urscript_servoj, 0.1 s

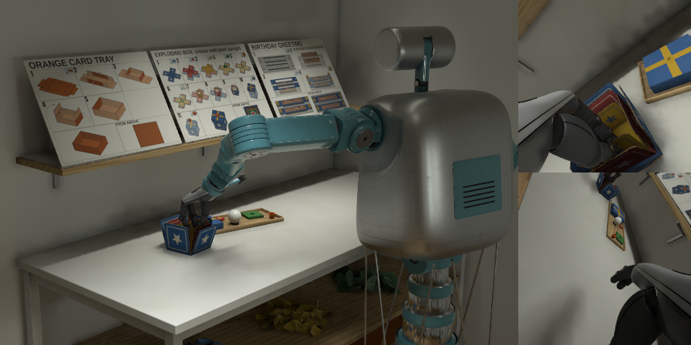R joints 26 52 -15 129 -111 82 156, 416 -241 124, 14 -12 -98, 43 90 -5, 96, tips 15 -27 114, 21 121 115, 4 121 115. L joints 25 95 -45 116 37 -49 82, 425 508 67, 2 2 -100, -85 -52 -3, 0, tips 15 -39 124, 22 -50 125, 4 -54 124. Torso joints 283. Base. Camera -1413 1514 740, 81 -54 -24, -55 -83 1
servoj([0.4606, 0.9124, -0.2535, 2.2539, -1.9454, 1.4299, 2.7296]) # right
rq_move(0) # right
set_thumb([0.015, -0.027, 0.114]) # right
set_index([0.021, 0.121, 0.115]) # right
set_middle([0.004, 0.121, 0.115]) # right
servoj([0.4372, 1.6499, -0.7827, 2.0222, 0.6463, -0.8615, 1.4385]) # left
rq_move(255) # left
set_thumb([0.015, -0.039, 0.124]) # left
set_index([0.022, -0.050, 0.125]) # left
set_middle([0.004, -0.054, 0.124]) # left
set_torso([0.283])
set_base([0.000, 0.000, 0.0000])

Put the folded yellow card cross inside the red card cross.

servoj([0.4612, 0.9119, -0.2543, 2.2541, -1.9464, 1.4302, 2.7301]) # right
set_thumb([0.014, -0.028, 0.114]) # right
set_middle([0.004, 0.122, 0.116]) # right
servoj([0.4348, 1.6453, -0.7856, 2.0178, 0.6382, -0.8585, 1.4424]) # left
set_thumb([0.020, -0.053, 0.120]) # left
set_index([0.020, -0.040, 0.122]) # left
set_middle([0.005, -0.051, 0.124]) # left
set_base([0.000, 0.000, -0.0004])
